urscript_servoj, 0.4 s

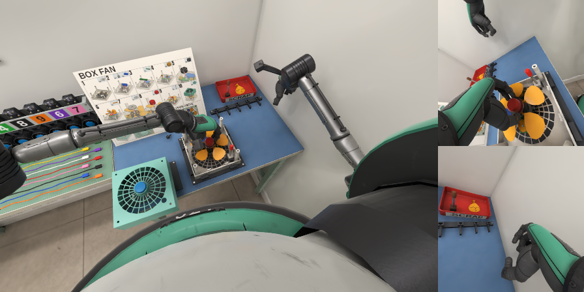R joints 10 33 -6 106 8 -83 47, 491 -364 965, 1 0 -100, 81 -59 0, 20, tips 17 22 106, 17 72 108, 6 43 75, -10 40 66, -21 39 60. L joints 65 26 -97 93 61 -37 8, 409 -70 898, -1 0 -100, -39 92 0, 36, tips 15 -21 124, 24 -73 125, 6 -73 125, -10 -40 64, -21 -39 57. Torso joints 392. Base. Head -15 59. Camera 72 -18 1435, 49 -13 -86, -26 -97 0
servoj([0.1749, 0.5723, -0.1067, 1.8419, 0.1368, -1.4529, 0.8226]) # right
rq_move(201) # right
set_thumb([0.017, 0.022, 0.106]) # right
set_index([0.017, 0.072, 0.108]) # right
set_middle([0.006, 0.043, 0.075]) # right
set_ring([-0.010, 0.040, 0.066]) # right
set_little([-0.021, 0.039, 0.060]) # right
servoj([1.1431, 0.4486, -1.6958, 1.6205, 1.0608, -0.6446, 0.1405]) # left
rq_move(159) # left
set_thumb([0.015, -0.021, 0.124]) # left
set_index([0.024, -0.073, 0.125]) # left
set_middle([0.006, -0.073, 0.125]) # left
set_ring([-0.010, -0.040, 0.064]) # left
set_little([-0.021, -0.039, 0.057]) # left
set_torso([0.392])
set_base([0.000, 0.000, 0.0000])
set_head([-0.2610, 1.0245])

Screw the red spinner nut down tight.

set_thumb([0.016, 0.022, 0.106]) # right
set_index([0.016, 0.072, 0.107]) # right
set_middle([0.006, 0.043, 0.074]) # right
set_ring([-0.010, 0.040, 0.065]) # right
set_little([-0.022, 0.039, 0.059]) # right
servoj([0.9035, 0.3701, -1.5184, 1.7383, 0.3383, -1.1472, 1.1304]) # left
set_ring([-0.010, -0.040, 0.065]) # left
set_little([-0.022, -0.039, 0.060]) # left
